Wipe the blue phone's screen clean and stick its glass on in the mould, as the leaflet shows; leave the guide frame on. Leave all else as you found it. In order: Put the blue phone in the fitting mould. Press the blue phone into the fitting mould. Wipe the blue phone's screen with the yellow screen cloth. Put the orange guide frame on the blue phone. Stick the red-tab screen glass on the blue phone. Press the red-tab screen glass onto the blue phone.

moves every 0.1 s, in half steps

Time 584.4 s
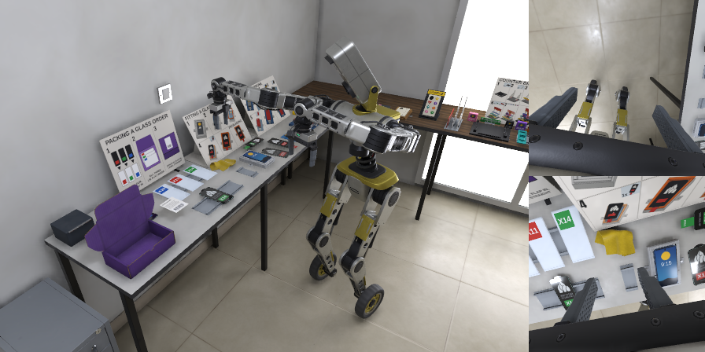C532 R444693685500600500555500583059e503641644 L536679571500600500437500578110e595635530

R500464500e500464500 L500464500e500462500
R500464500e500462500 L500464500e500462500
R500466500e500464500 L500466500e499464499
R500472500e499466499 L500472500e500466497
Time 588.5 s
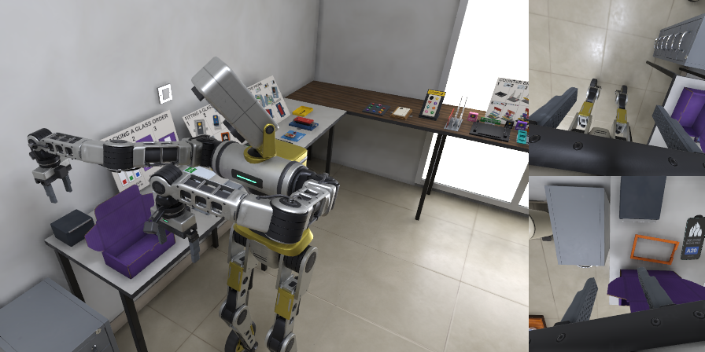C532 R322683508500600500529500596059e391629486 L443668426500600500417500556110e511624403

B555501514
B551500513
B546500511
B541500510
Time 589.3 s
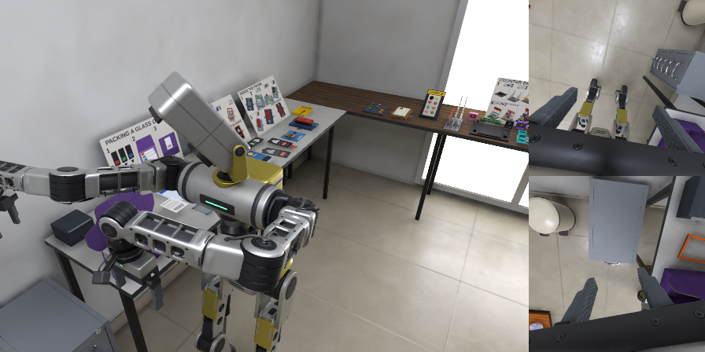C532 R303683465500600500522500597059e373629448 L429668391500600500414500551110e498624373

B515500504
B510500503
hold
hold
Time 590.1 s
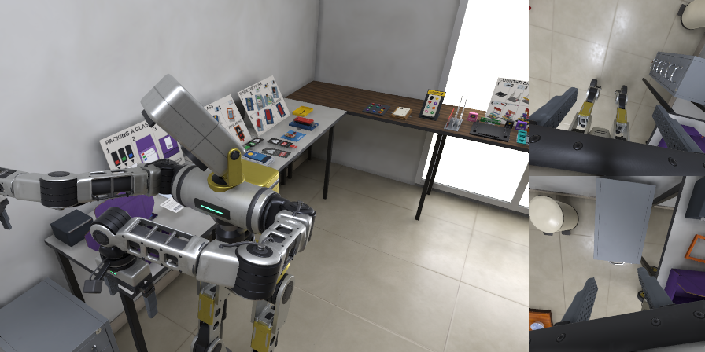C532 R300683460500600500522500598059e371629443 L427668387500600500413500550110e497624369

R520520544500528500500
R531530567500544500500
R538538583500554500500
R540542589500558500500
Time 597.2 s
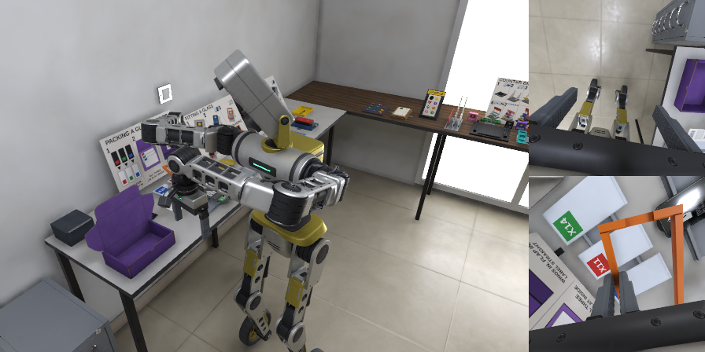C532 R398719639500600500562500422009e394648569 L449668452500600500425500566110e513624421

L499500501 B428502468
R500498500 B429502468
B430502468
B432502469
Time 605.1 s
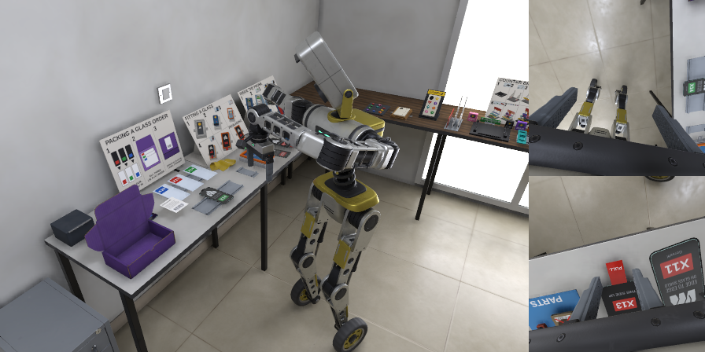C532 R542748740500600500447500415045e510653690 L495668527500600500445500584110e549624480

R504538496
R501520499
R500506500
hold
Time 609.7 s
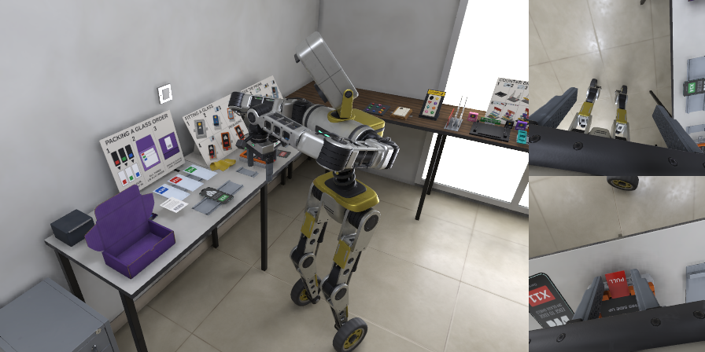C532 R509748688500600500448500415040e470648648 L495668527500600500445500584110e549624480

R500490500
R500470500
R487458510
R463460522
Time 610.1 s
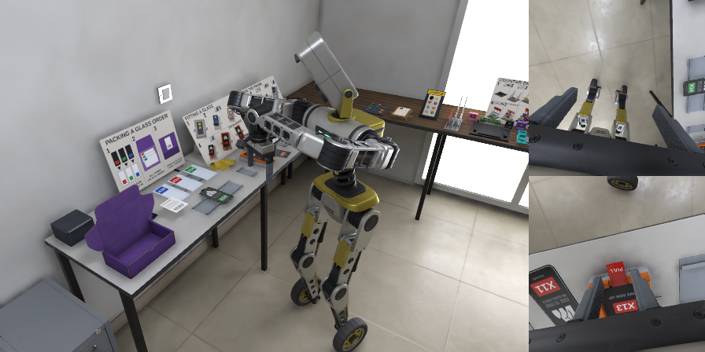C532 R508743689500600500448500415040e469646646 L496668527500600500445500584110e549624480

R438474537
R420490549
R422500549
R438504540
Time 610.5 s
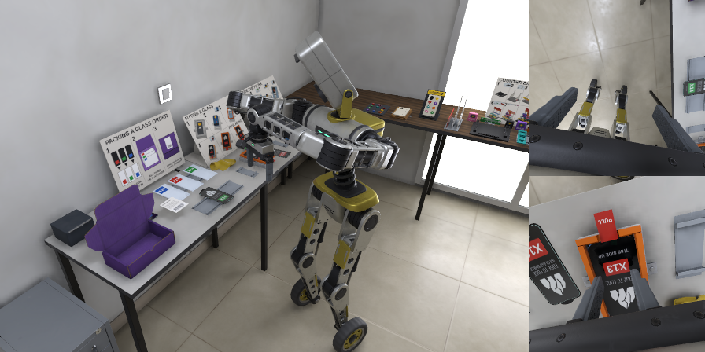C532 R492740700500600500448500415040e469645644 L495668527500600500445500584110e549624480

R461502523
R484500510
hold
hold
hold
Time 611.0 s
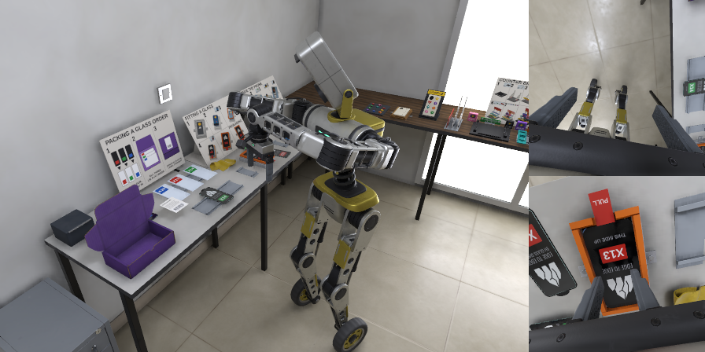C532 R488740702500600500448500415040e469646644 L495668527500600500445500584110e549624480

R500516500
R500530500e501520507
R500530500e500522503
R500522500e501512504
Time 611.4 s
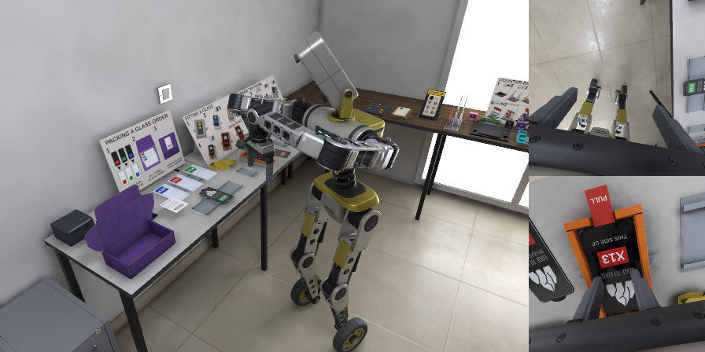C532 R488744702500600500448500415040e469649645 L495668527500600500445500584110e549624480

R500516500e501504507
R500512500
R500508500
hold
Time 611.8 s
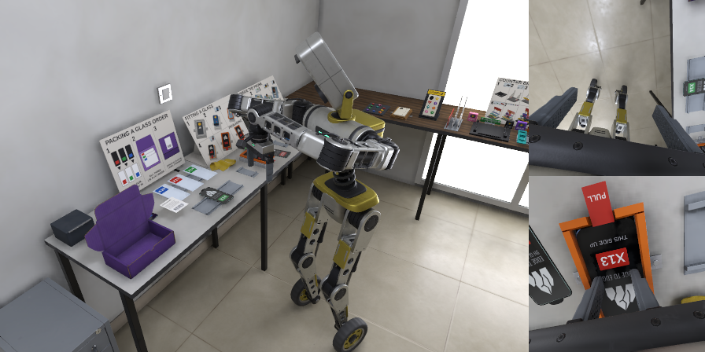C532 R488746702500600500448500415039e469649646 L496668527500600500445500584110e549624480

hold
R500490500
R501470499499500499540
R510446493
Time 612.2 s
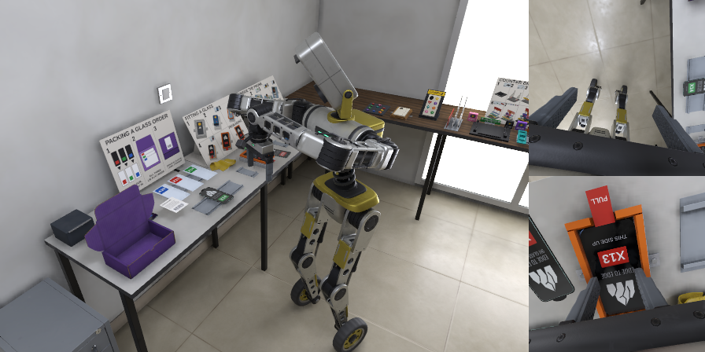C532 R489742702500600500448500415067e469648645 L495668528500600500445500584110e549624480

R519430488
R526420484
R527418482
R523434486
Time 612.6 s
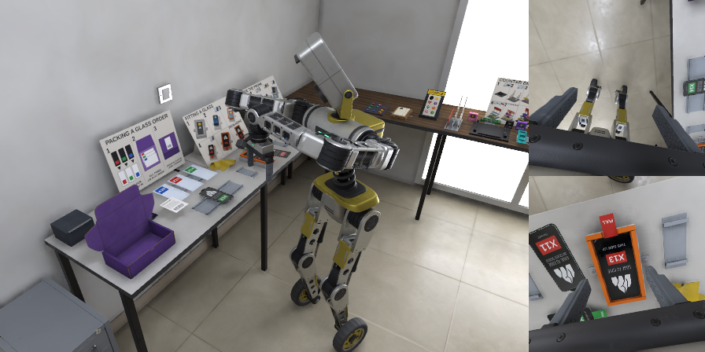C532 R494725698500600500448500415080e467641639 L495668527500600500445500584110e549624480

R517454489
R509476495
hold
R500500500
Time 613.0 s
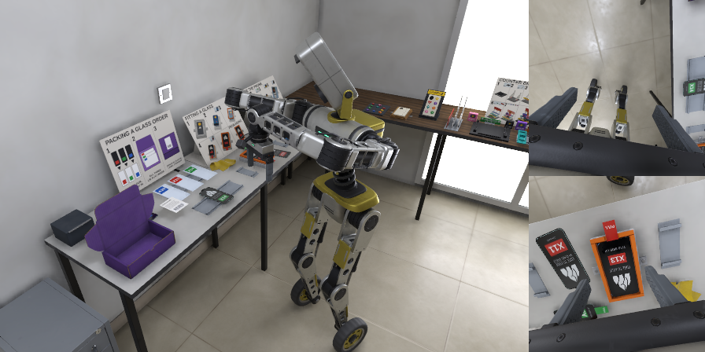C532 R495720697500600500448500415080e467639636 L495668527500600500445500584110e549624480

hold
hold
hold
hold
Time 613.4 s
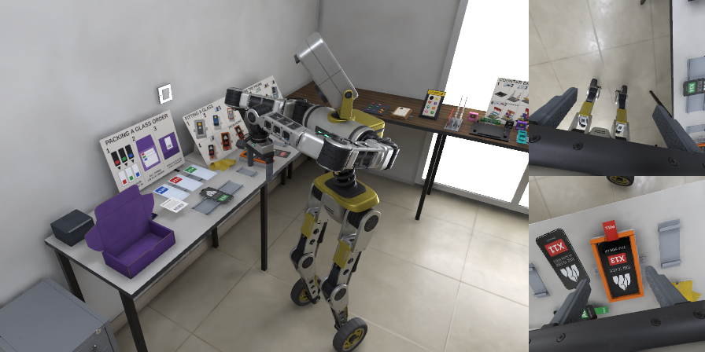C532 R495720697500600500448500415080e467639636 L495668527500600500445500584110e549624480

hold
hold
hold
hold
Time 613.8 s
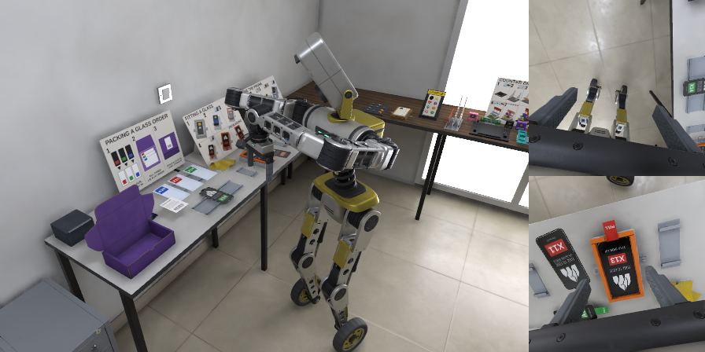C532 R495720697500600500448500415080e467639636 L495668527500600500445500584110e549624480

done
